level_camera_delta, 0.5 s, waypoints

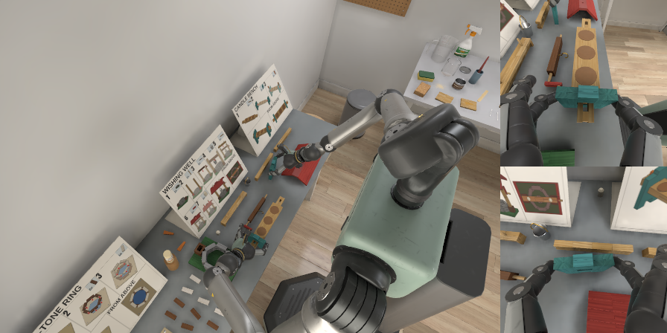R 133 1219 901, -65 72 23, 33 0 94, 83, tips 0 -52 145, 23 103 129, 0 49 147, -23 100 132. L 37 1224 519, 44 60 67, 84 -2 -54, 75, tips 0 50 145, 23 -78 145, 0 -42 143, -23 -78 145. Base. Camera 1295, 1 81 59, 100 -1 0

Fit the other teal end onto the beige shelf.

R500479500500500500478t500520499i500495504m500462493r500499501 L499504497502500498485t500468495i500499500m500544487r500499500 B500500500
